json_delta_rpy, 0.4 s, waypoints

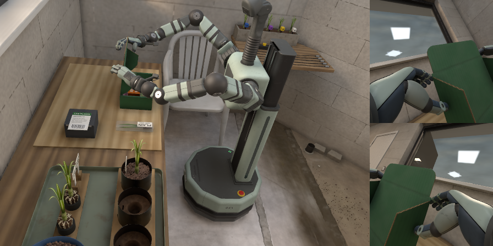R 668 -102 199, 39 74 -55, 71 14 69, 58, tips 13 3 104, 17 74 106, 3 73 105, -10 74 102. L 666 117 198, 39 -74 -55, -71 14 -69, 58, tips 13 -3 105, 18 -74 106, 4 -74 105, -10 -74 102. Base. Camera 555 1327 903, -14 -77 -62, -99 7 13

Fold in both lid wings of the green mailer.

{"right": {"position": {"x": 1.0, "y": 6.9, "z": -2.4}, "rotation": {"roll": -0.3, "pitch": 1.0, "yaw": 7.2}, "grip": 0.71, "thumb": {"thumb_x": 4.5, "thumb_y": 1.1, "thumb_z": 0.6}, "index": {"index_x": 0.0, "index_y": 0.2, "index_z": 0.0}, "middle": {"middle_x": 0.1, "middle_y": 0.0, "middle_z": 0.7}, "ring": {"ring_x": 0.0, "ring_y": 0.2, "ring_z": 0.0}}, "left": {"position": {"x": 1.0, "y": -6.9, "z": -2.0}, "rotation": {"roll": 0.8, "pitch": 1.2, "yaw": -7.5}, "grip": 0.71, "thumb": {"thumb_x": 3.7, "thumb_y": -1.4, "thumb_z": -0.1}, "index": {"index_x": 0.0, "index_y": -0.2, "index_z": 0.0}, "middle": {"middle_x": 0.0, "middle_y": -0.2, "middle_z": 0.0}, "ring": {"ring_x": -0.1, "ring_y": -0.6, "ring_z": 0.0}}}
